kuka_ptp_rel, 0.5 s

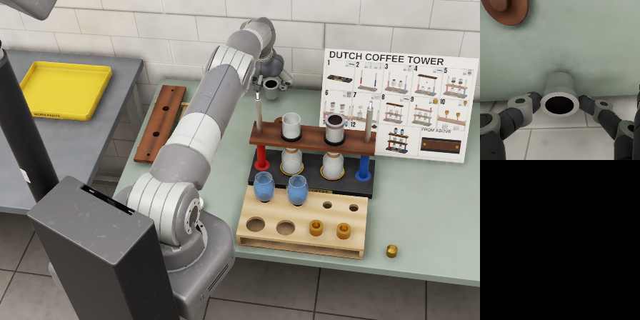R joints -13 82 17 40 -37 47 -88, 854 270 70, 33 9 -94, -26 97 0, 46, tips 0 -36 176, 30 108 170, 0 33 178, -30 114 166. Torso joints 833. Base. Camera -469 -607 1451, 53 42 -74, 55 -83 -7

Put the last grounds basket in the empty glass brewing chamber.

PTP_REL {A1 -1.25, A2 -19.09, A3 -8.51, A4 27.33, A5 1.82, A6 -8.34, A7 25.89}
GRIP(31.2)
SET_index({index_x 0.0, index_y -7.9, index_z 4.6})
SET_ring({ring_x 0.0, ring_y -11.7, ring_z 6.5})
